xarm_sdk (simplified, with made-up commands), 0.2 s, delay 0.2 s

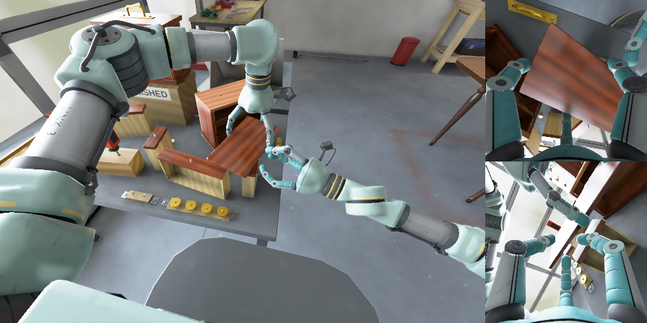R 468 31 945, 33 95 0, 0 0 -100, 40, tips 0 -28 147, 24 14 147, -25 14 147. L 572 93 948, 4 2 -100, -68 -73 -4, 129, tips 0 76 147, 59 -33 148, -65 -36 147. Base. Head 13 47. Camera 104 17 1322, 66 16 -73, 23 -97 0
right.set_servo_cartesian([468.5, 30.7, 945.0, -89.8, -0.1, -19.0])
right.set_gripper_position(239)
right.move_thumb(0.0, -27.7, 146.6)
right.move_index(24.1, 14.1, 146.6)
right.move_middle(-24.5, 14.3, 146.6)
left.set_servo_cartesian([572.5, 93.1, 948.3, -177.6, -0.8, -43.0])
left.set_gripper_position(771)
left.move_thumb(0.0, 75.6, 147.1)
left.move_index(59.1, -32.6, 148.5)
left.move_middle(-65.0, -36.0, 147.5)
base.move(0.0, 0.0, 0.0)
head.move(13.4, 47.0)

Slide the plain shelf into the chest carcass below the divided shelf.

right.set_servo_cartesian([468.4, 30.6, 945.0, -89.8, 0.0, -19.0])
right.set_gripper_position(241)
right.move_thumb(0.0, -28.0, 146.3)
right.move_index(24.1, 14.2, 146.6)
right.move_middle(-23.8, 13.5, 146.4)
left.set_servo_cartesian([574.1, 92.9, 947.7, -177.7, -0.7, -43.0])
left.set_gripper_position(682)
left.move_thumb(-2.0, 54.8, 150.8)
left.move_index(52.3, -29.3, 149.6)
left.move_middle(-44.1, -14.6, 150.5)
base.move(0.0, 0.1, 0.0)
